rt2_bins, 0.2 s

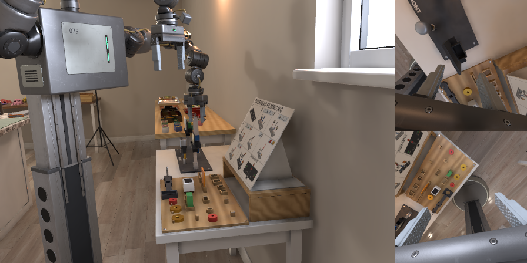R 456 28 508, 0 0 -100, 0 -100 0, 110. L 231 511 248, 0 0 -100, 100 -1 0, 56. Base. Camera 1091 -810 512, -53 82 -20, 84 54 -4

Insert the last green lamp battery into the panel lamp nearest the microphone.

0 128 128 128 128 128 128 0 148 97 114 128 128 109 125 128 128 128
